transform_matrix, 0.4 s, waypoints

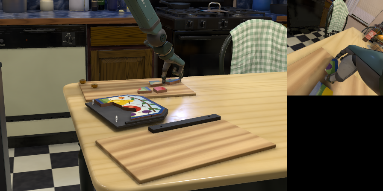R 546 489 772, -9 21 -97, 90 44 1, 41, tips 16 8 124, 16 85 125, 6 44 63. Base. Camera 409 -1138 1198, 1 96 -29, 100 0 2
matrix: -0.428 0.899 -0.094 0.546 0.873 0.438 0.213 0.489 0.233 0.009 -0.972 0.772; gripper: 0.041; thumb: 0.016 0.008 0.124; index: 0.016 0.085 0.125; middle: 0.006 0.044 0.063
base: 0.000 0.000 0.000

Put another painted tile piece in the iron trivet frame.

matrix: -0.787 0.611 0.085 0.545 0.609 0.792 -0.056 0.491 -0.102 0.008 -0.995 0.772; gripper: 0.026; thumb: 0.015 0.022 0.124; index: 0.016 0.072 0.125; middle: 0.006 0.045 0.062
